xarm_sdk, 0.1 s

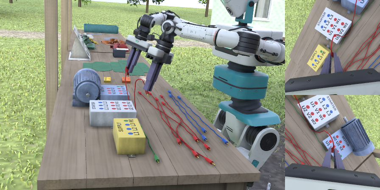R 577 -190 1009, 30 -3 -95, 60 -77 22, 12. L 596 154 1011, 29 -3 -96, -80 -55 -23, 11. Base. Camera 1062 1375 1369, -33 -90 -29, -94 32 7
right.set_servo_cartesian([577.4, -189.5, 1008.8, 167.0, -12.2, 41.0])
right.set_gripper_position(76)
left.set_servo_cartesian([596.4, 154.3, 1011.5, -166.8, -10.4, -57.8])
left.set_gripper_position(73)
base.move(0.0, 0.0, 0.0)

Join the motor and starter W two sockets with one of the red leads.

right.set_servo_cartesian([613.1, -185.8, 1020.4, 169.3, -25.1, 33.3])
right.set_gripper_position(0)
left.set_servo_cartesian([610.8, 97.0, 1025.3, -168.6, -22.9, -51.3])
left.set_gripper_position(0)
base.move(0.2, 0.0, 0.0)
